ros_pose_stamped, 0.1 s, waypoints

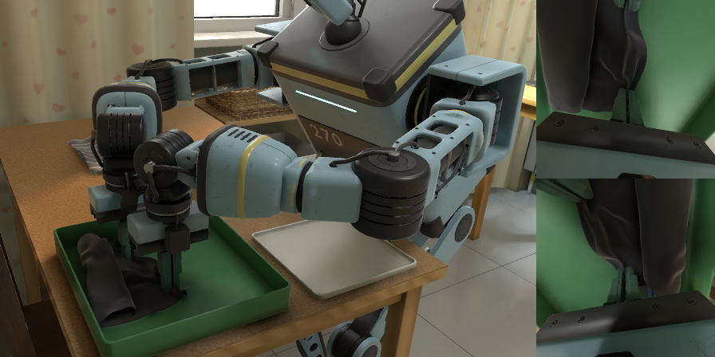R 595 -24 17, 0 1 -100, 99 -13 -1, 4. L 585 98 17, 0 0 -100, -99 13 0, 2. Base. Camera 919 730 506, -58 -71 -40, -78 62 5
right_pose: {position: {x: 0.5951, y: -0.0239, z: 0.0173}, orientation: {x: -0.750, y: -0.661, z: -0.001, w: 0.004}}
right_gripper: {position: 0.0042}
left_pose: {position: {x: 0.5851, y: 0.0978, z: 0.0172}, orientation: {x: -0.661, y: 0.750, z: 0.001, w: 0.001}}
left_gripper: {position: 0.0020}
base: {forward: 0.0000, left: 0.0000, turn_left: 0.000}

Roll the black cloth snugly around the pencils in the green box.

right_pose: {position: {x: 0.5949, y: -0.0247, z: 0.0142}, orientation: {x: -0.750, y: -0.661, z: -0.003, w: 0.003}}
right_gripper: {position: 0.0000}
left_pose: {position: {x: 0.5851, y: 0.0975, z: 0.0142}, orientation: {x: -0.660, y: 0.751, z: 0.005, w: -0.002}}
left_gripper: {position: 0.0000}
base: {forward: -0.0004, left: -0.0001, turn_left: 0.000}
